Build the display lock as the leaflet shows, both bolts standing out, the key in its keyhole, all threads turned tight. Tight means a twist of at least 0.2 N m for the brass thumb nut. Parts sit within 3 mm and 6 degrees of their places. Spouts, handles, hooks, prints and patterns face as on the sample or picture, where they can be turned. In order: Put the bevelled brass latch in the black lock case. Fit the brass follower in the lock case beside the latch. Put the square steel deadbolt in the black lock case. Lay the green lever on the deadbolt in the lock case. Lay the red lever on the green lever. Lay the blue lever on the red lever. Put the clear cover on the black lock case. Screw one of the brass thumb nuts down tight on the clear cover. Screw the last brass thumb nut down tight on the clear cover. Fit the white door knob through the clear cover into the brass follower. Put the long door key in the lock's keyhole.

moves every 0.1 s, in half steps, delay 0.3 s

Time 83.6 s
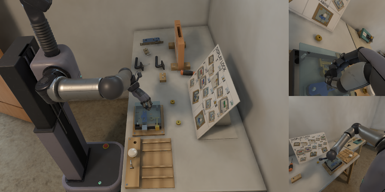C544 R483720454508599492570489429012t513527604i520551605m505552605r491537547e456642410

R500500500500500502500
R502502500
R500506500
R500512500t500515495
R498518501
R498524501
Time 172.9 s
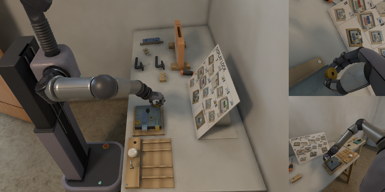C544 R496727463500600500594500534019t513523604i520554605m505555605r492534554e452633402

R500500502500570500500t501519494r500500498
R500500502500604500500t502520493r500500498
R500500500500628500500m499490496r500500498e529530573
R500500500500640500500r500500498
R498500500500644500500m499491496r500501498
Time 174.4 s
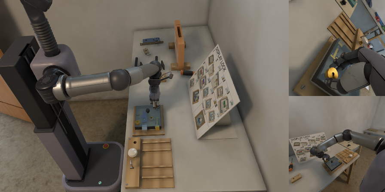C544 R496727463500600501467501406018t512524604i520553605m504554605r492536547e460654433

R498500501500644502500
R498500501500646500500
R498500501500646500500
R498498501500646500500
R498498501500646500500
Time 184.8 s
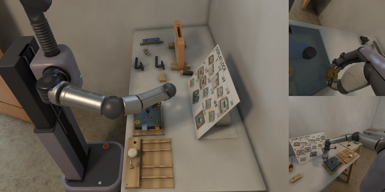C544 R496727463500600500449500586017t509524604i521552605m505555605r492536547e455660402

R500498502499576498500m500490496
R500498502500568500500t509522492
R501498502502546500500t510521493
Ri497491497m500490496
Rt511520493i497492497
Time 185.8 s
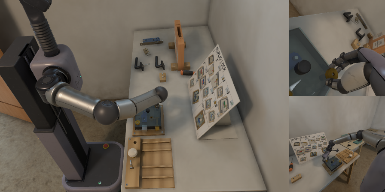C544 R496727463500600500492500600016t510524604i521552605m505555605r492536547e451656393

R501498502500554498500
R503498503500542498500
R504498501
hold
Rt505520493i498492497m500487495
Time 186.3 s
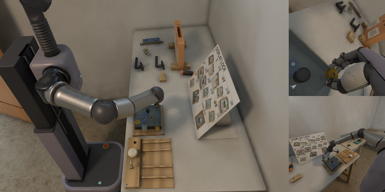C544 R495727463500600500516500599017t510524604i521551605m505555605r492536547e449651390

Rt500518493m500486494
hold
Rt500509498i499496499m500493498
Rt501500500i499500500m499500500
Rt500499500i500502500m500501500
Rt500498500i500503500m500503500
Rt500497500i500504500m500503500
Rt498492500i500508500m500507500r500499502
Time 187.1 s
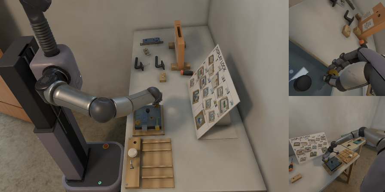C544 R495727463500600500524500597015t519526605i521550605m504556606r492536547e449650390

Rt495492500i500509500m500504500r500499504
R498500501t495494500i499507500m501502500r500499505
Rt496498500i499502500r500499505
Rr500499504
hold
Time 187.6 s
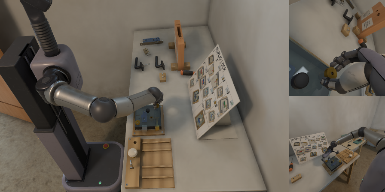C544 R496727463500600500524500597032t516517605i521561605m505562606r492535550e449650390

Rt499500500
Rr500500501
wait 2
R500480502
R498460500
R494430490
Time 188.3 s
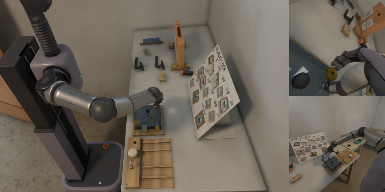C544 R496727463500600500524500597033t513516605i520562605m505562606r492534555e449650390

R487416476500498500500t500497500i500504500m500504500
R474422446500494500500t500489500i500512500m500511500
R460440418500492500500i500511500
R450462393500490500500
R443478379500488502500
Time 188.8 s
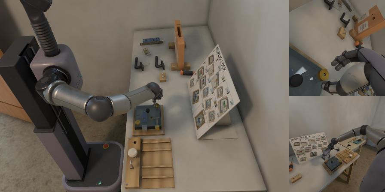C544 R495715459500600500523500597042t513513605i520567605m506567606r492534556e445644386

R441486372500488502500
R441490372500488502500
R441490372500488500500
R441492372500488500500
R439492370498488501500
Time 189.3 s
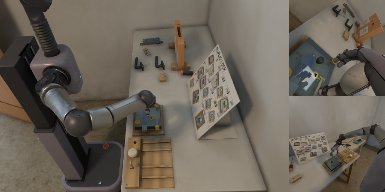C544 R484710436500600500516500599055t513505605i520574605m506573606r492534556e428645369

R441492370498488501500
R441492372498488501500
R444496375500488502500
R451514391500490502500
R460534412500492502500
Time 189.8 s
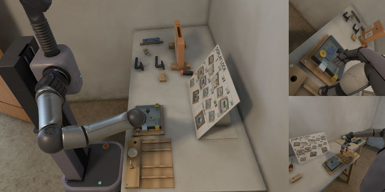C544 R473709411500600500508500600056t513505605i520574605m506573606r492534556e407650360

R473548442
R485550470498496500500
R495536488
R499520498
hold
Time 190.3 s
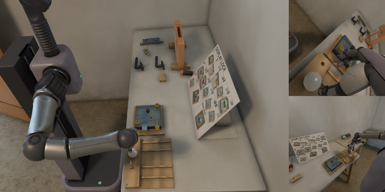C544 R465714394500600500502500600056t513505605i520574605m506573606r492534556e398654358

hold
hold
R500512502
R501526502
R501538502501500502500
R502544500
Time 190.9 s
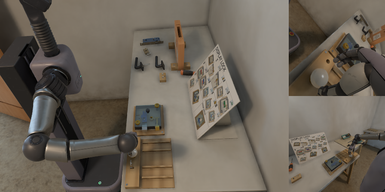C544 R465717393500600500502500600056t513505605i520574605m506573606r492534556e398654358

R501542502
R500538502
R500524502
hold
hold
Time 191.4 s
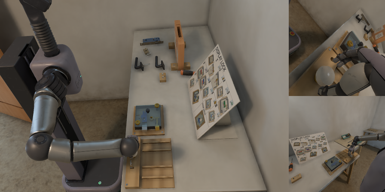C544 R466725393499600500502500600056t513505605i520574605m506573606r492534556e401654358

Rt500503500i500496500m500496500
Rt500511500i500488500m500488500
Ri500488500m500488500
Rt500511500i500488500m500487500
Rt500501500i500499500m500499500
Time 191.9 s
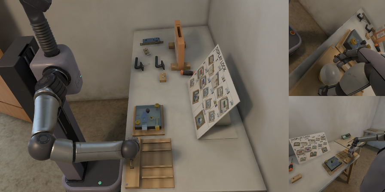C544 R466727393499600500502500600052t513507605i520571605m505571606r492534556e402654358

Rt500507498i499497499m500496498r500500499
Rt501516496i499494498m499493496r500500497
Rt502521495i499490498m499489496
hold
Rt501521495i499488498m500488497r500500498
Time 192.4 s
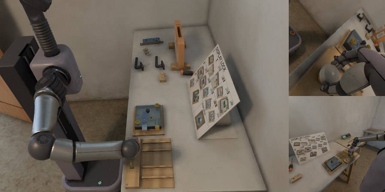C544 R466727393499600500502500600037t513513605i520563605m506563606r492534555e402654358

R500500502r500500498
Rr500500498
Rr500500498
hold
Rr500501498
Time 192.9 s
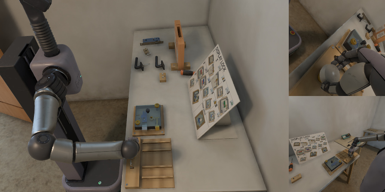C544 R466727393499600500502500600035t513515604i521562605m505562605r492534551e402654358

R500490502
R500470502
R504442509r500501499
R509414523
R519408548
R534422580r500501499
R546444608e563480511
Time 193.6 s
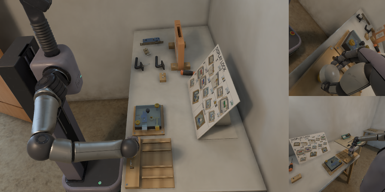C544 R466722394499600500502500600035t513514604i521562605m505562605r492535548e400654358

R553462628e583474522
R555472637500502500500
R556476639
R556476639
R556476639
